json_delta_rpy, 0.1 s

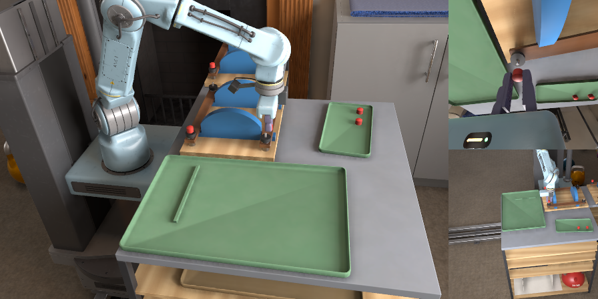R 525 -81 98, 0 0 -100, -1 100 0, 17. Base. Camera 638 -971 654, -21 79 -58, 98 21 -6

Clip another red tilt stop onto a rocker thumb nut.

{"arm": {"position": {"x": -3.4, "y": 0.1, "z": 0.0}, "grip": 0.00}}
